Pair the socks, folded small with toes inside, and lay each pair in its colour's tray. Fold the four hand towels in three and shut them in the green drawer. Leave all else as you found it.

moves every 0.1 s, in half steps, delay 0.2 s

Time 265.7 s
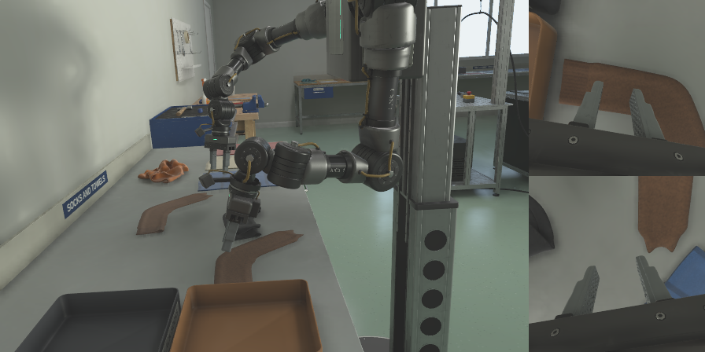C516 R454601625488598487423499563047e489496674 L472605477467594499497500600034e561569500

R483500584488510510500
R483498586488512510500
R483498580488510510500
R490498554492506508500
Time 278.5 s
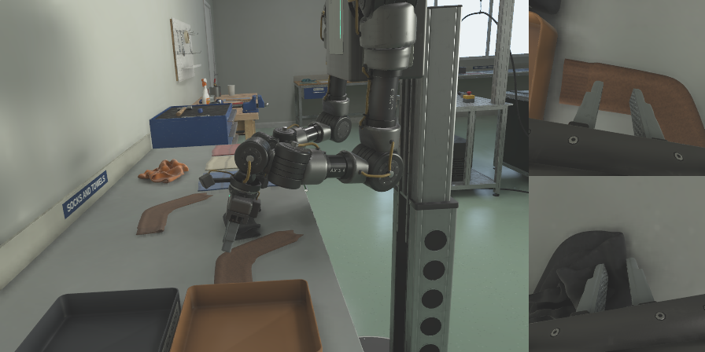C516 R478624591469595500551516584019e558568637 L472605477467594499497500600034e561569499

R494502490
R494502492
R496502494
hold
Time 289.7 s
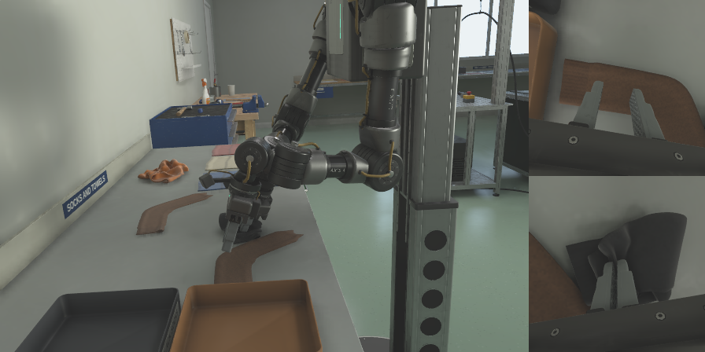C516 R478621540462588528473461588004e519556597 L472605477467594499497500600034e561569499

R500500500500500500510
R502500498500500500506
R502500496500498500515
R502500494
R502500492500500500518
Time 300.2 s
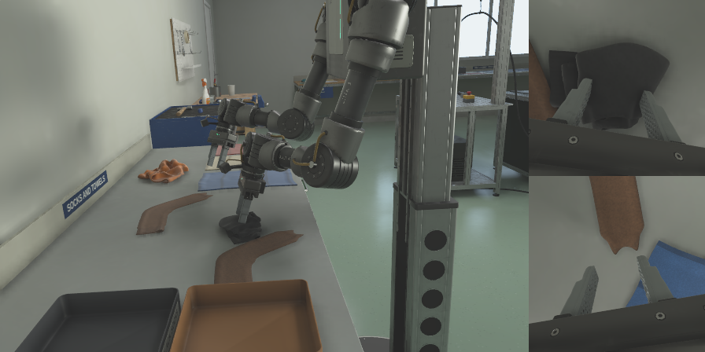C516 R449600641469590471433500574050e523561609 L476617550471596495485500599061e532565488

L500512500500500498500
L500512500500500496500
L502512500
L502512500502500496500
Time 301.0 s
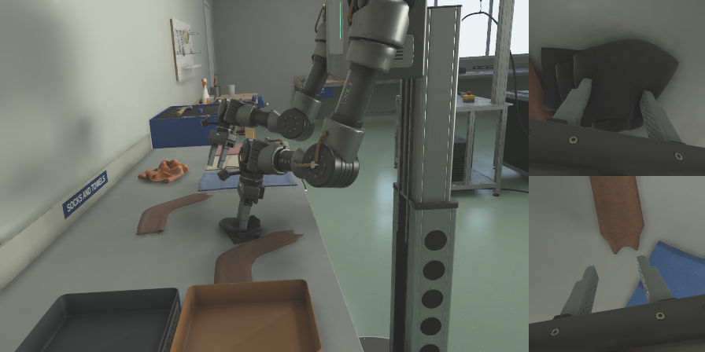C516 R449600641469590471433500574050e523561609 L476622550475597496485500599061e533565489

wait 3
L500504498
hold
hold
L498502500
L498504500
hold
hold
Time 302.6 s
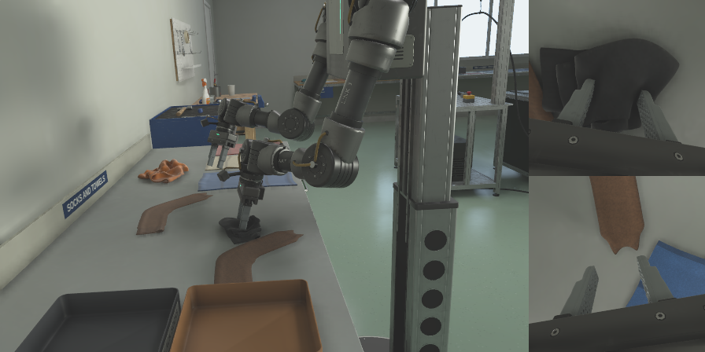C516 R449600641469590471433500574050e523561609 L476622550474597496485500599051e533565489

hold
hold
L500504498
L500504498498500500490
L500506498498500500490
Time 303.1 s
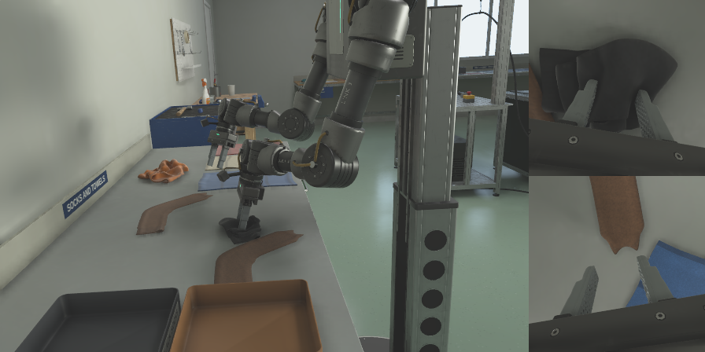C516 R449600641469590471433500574050e523561609 L476622551474597497485499599049e533565489

L500504498500498500495
L500504496
L500506496498500500490
L498506496498500500490
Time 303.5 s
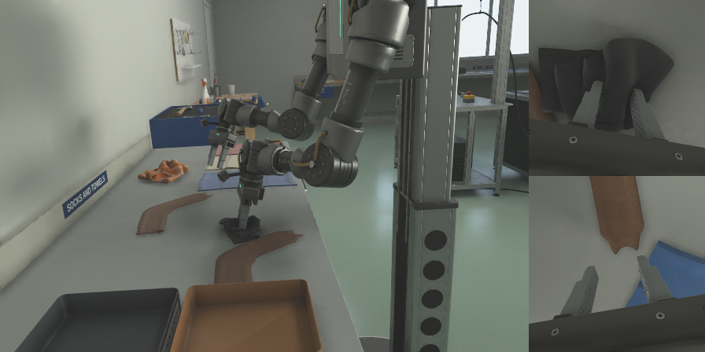C516 R449600641469590471433500574050e523561609 L476622551474597496484499599036e532565489

L498504496498500500490
L500504496500500500490
L500506496498500500490
L500506496498500498490
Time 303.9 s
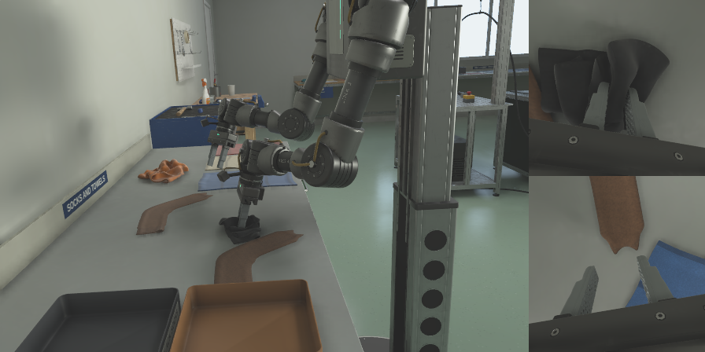C516 R449600641469590471433500574050e523561609 L476622551474596496484500599020e532564489

L500504498498500498492
L500506496500500500492
L500506496500500500492
L500506496498500500492
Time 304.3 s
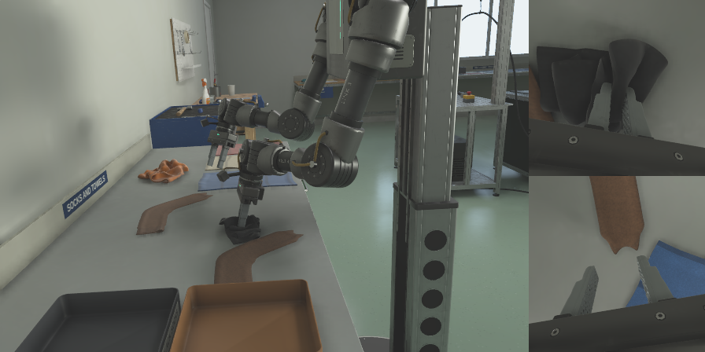C516 R449600641469590471433500574050e523561609 L476622551475597496485500599015e532565489

L500506498498500500493
hold
L500506496
hold
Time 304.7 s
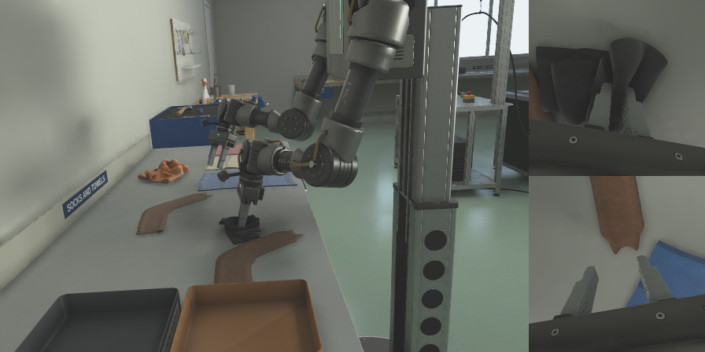C516 R449600641469590471433500574050e523561609 L476622551474596496485500599015e532564489

hold
L500498500500500500500
L498490498498500502500
L498482498498498504500
L498474498498498506500
L498468502
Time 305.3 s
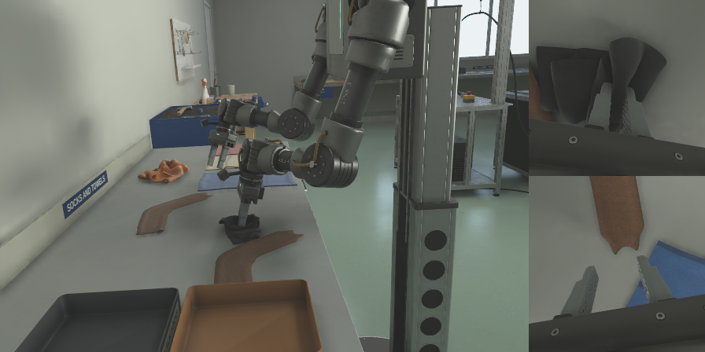C516 R449600641469590471433500574050e523561609 L476622551474596496485500599015e532565489

L498466504498500506500
L498466504498500506500
L496466502498500506500
L496470502500500504500
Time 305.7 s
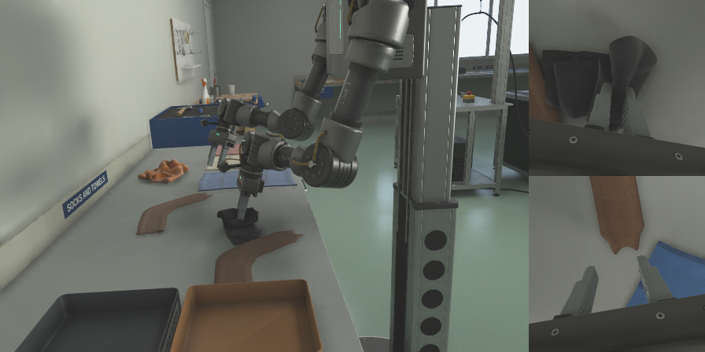C516 R449600641469590471433500574050e523561609 L475616551470595495484500599015e532564488

L498480502500500504500
hold
hold
hold
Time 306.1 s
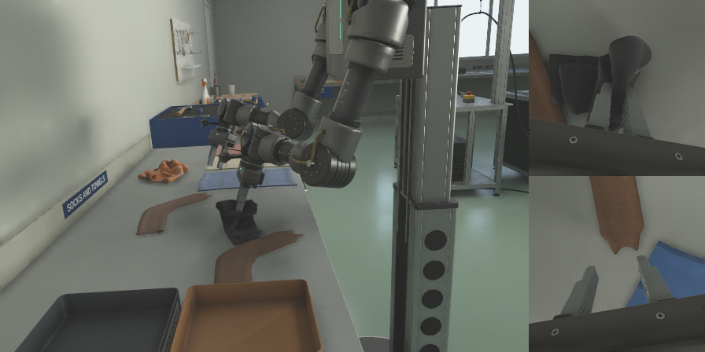C516 R449600641469590471433500574050e523561609 L475610551467594494484500599015e531564488

hold
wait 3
L488470498500500502500
L474440498500500506500
L466424496500500508500
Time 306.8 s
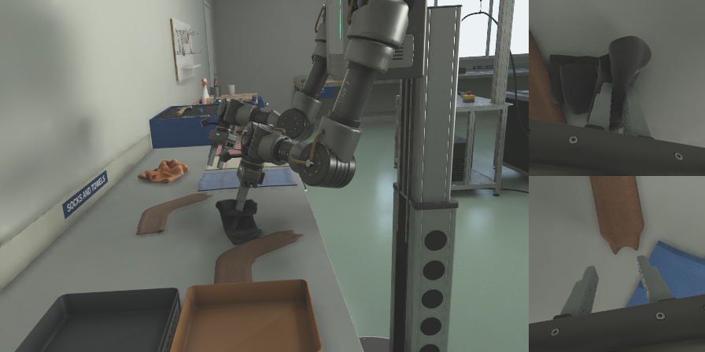C516 R449600641469590471433500574050e523561609 L474609551467594494484501599015e531564488

L464428494498500508500
L464432492498500508500
L462436492498500508500
L462440490498500508500
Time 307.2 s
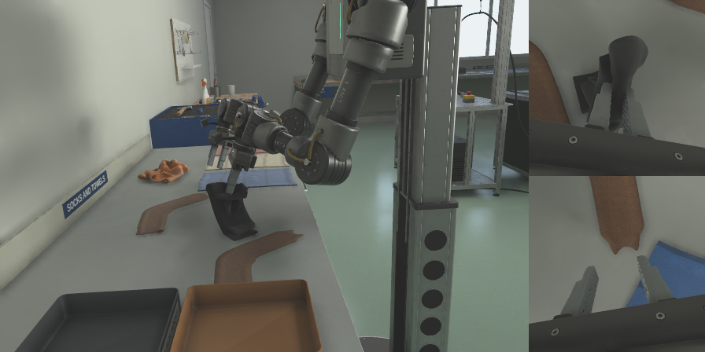C516 R449600641469590471433500574050e523561609 L468595550462592494484500599015e529563491

L460444488498500508500
L458448480500500506500
L454450470500500504500
L452452456500500504500
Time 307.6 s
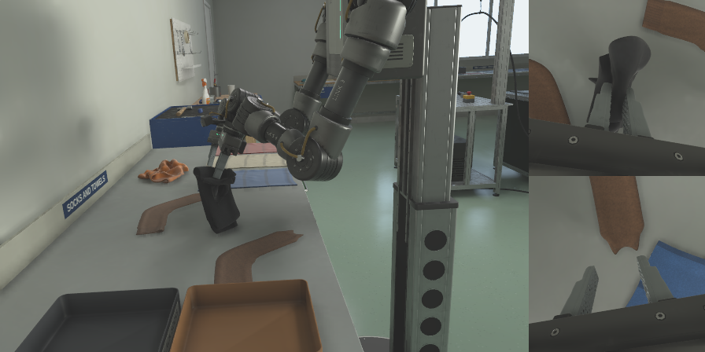C516 R449600641469590471433500574050e523561609 L460583548457590493484500599015e525561493

L450452442
L449456428498500504500e492496496
L449456418498500504500
L449460410498500504500
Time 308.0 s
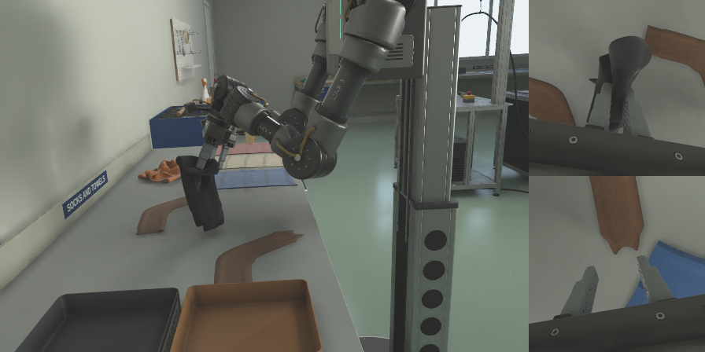C516 R449600641469590471433500574050e523561609 L451574540456589493485500599015e522560494

L451462406500498504500
L451468402500498506500
L455474400
L463480402498500504500
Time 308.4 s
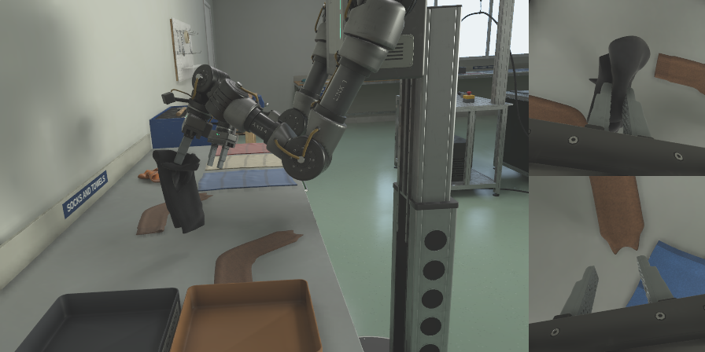C516 R449600641469590471433500574050e523561609 L439565520453588493484499599015e521559493

L469486406498500504500
L473494410
L477498412
L479500412
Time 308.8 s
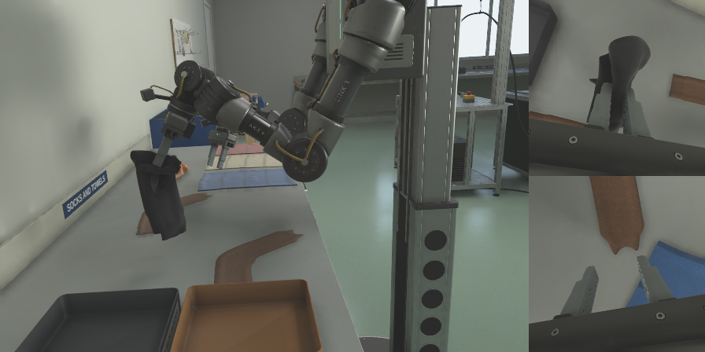C516 R449600641469590471433500574050e523561609 L432561500451587493485499599015e519559490

L481498410
L483500408
L483500406
L485500404
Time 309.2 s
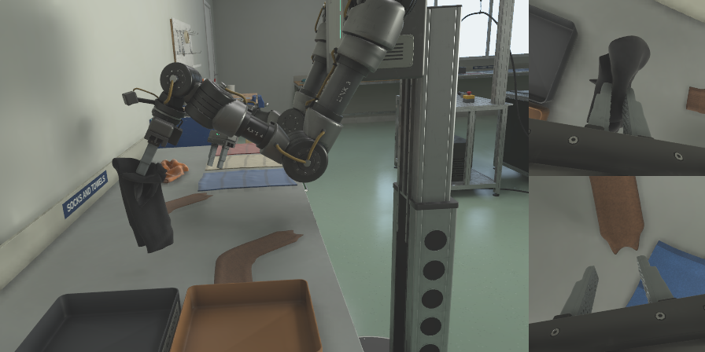C516 R449600641469590471433500574050e523561609 L428561484451587493485499599015e517558488

L485498404
L487500404
L487498404
L489500406
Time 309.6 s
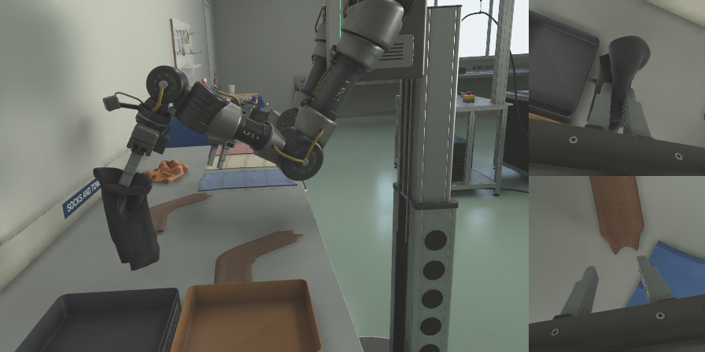C516 R449600641469590471433500574050e523561609 L424561462451587493485499599015e513556486

L491498406
L493498406
L495498410
L497500410
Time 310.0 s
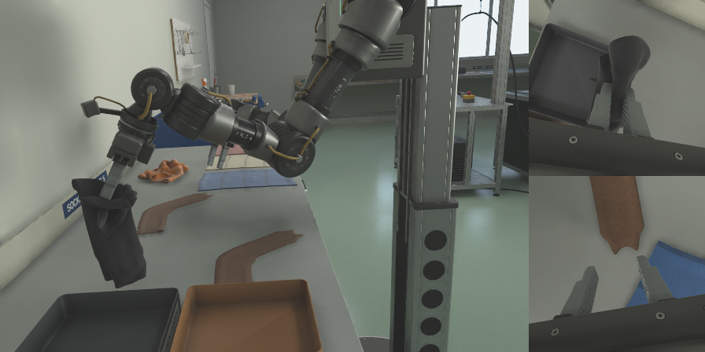C516 R449600641469590471433500574050e523561609 L421562443451587493485499599015e508551480

L497500414
L497508416500500498500
L499516420500500496500
L501530420500498494500
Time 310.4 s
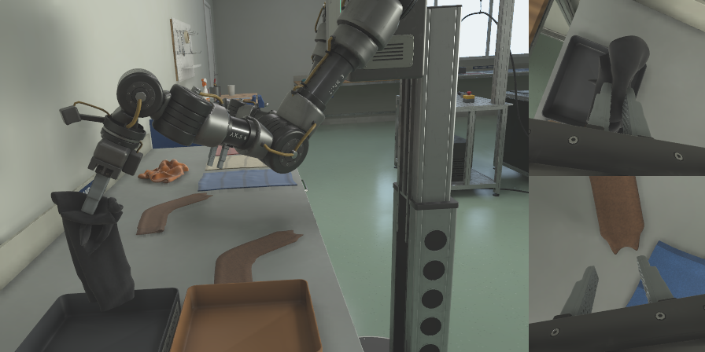C516 R449600641469590471433500574050e523561609 L420562425451587493485499599015e503547472

L501540422500498494500
L503548424500500494500
L504548432500500494500
L504532456
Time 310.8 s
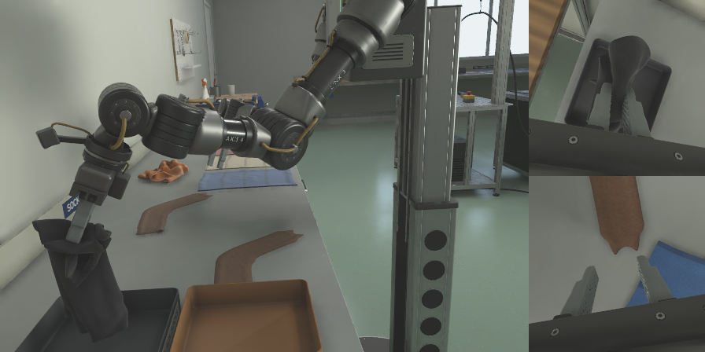C516 R449600641469590471433500574050e523561609 L420569409455589493484500599015e502542460

hold
L500500500
hold
hold
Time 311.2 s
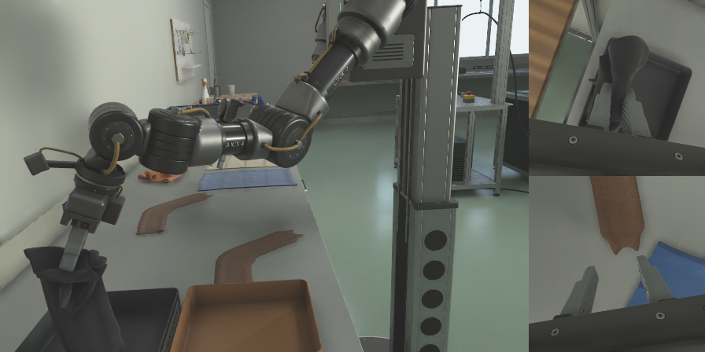C516 R449600641469591471433500574050e523561609 L420574401457590493484500599015e503539452

hold
hold
L500500498
hold
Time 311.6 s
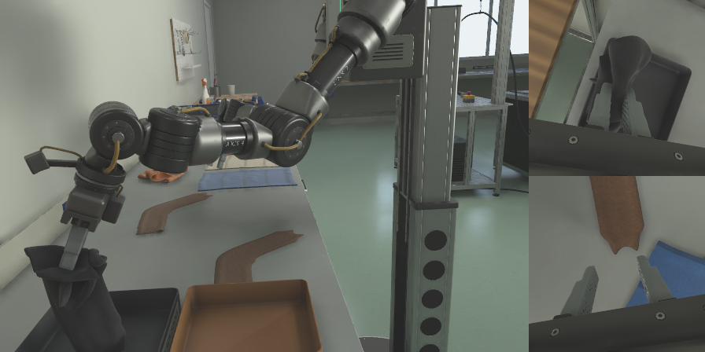C516 R449600641469591471433500574050e523561609 L420574401457590493484500599015e503539452

hold
hold
hold
hold
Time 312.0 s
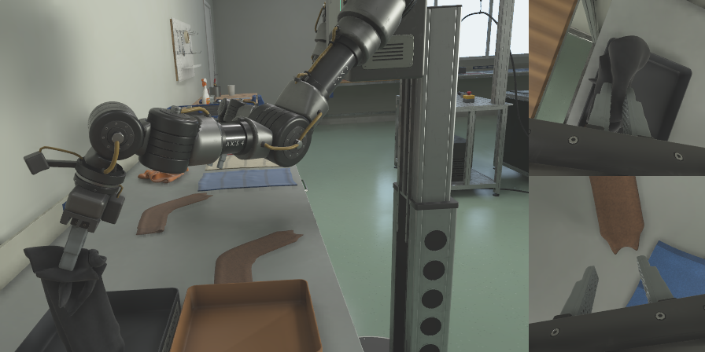C516 R449600641469590471433500574050e523561609 L420574401457590493484500599015e503539452

hold
hold
hold
hold
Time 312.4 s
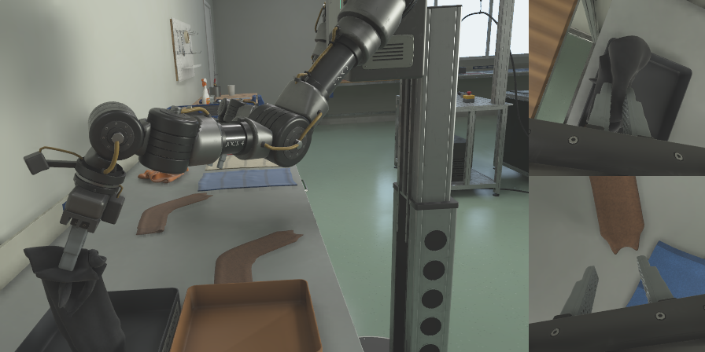C516 R449600641469591471433500574050e523561609 L420574401457590493484500599015e503539452

hold
hold
hold
hold
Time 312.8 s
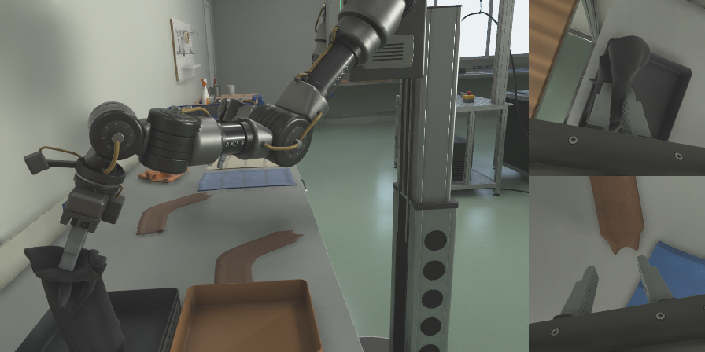C516 R449600641469590471433500574050e523561609 L420574401457590493484500599015e503539452

hold
hold
hold
hold
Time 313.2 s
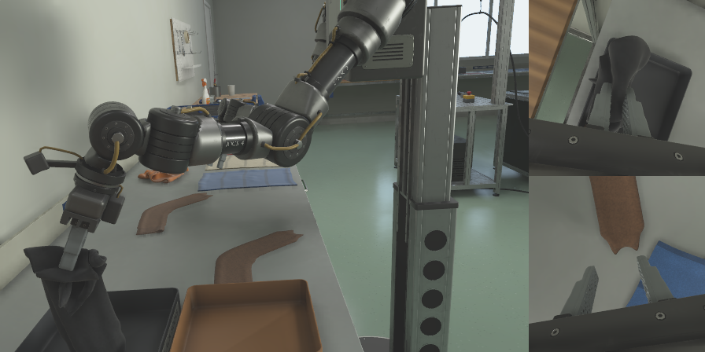C516 R449600641469590471433500574050e523561609 L420574401457590493484500599015e503539452

hold
hold
hold
hold
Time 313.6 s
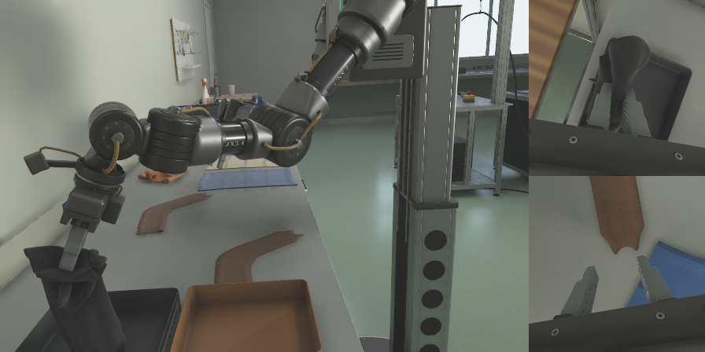C516 R449600641469590471433500574050e523561609 L420574401457590493484500599015e503539452

hold
hold
hold
L500508510
L500516520
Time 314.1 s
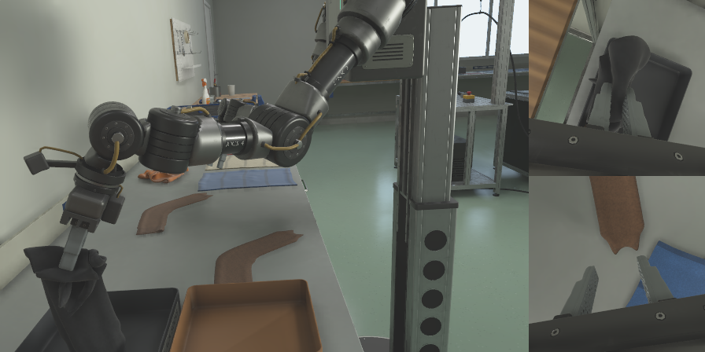C516 R449600641469590471433500574050e523561609 L420574401457590493484500599015e503539452

L498522526500502498500
L498520526
L498524528502500498500
L498526528502500498500
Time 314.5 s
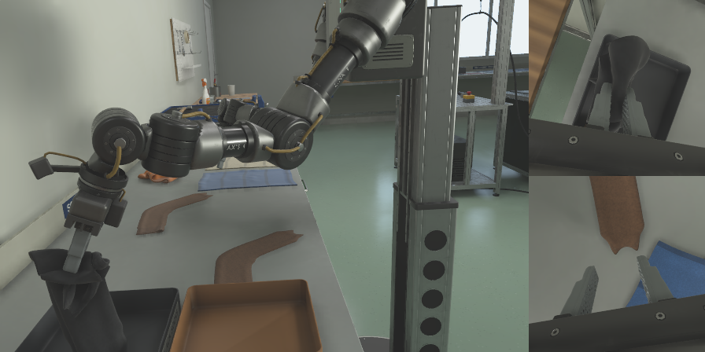C516 R449600641469590471433500574050e523561609 L420577404457590493485500599015e504540454

L498526526
L500526526500500498500
L500526528500500498500
L500526528
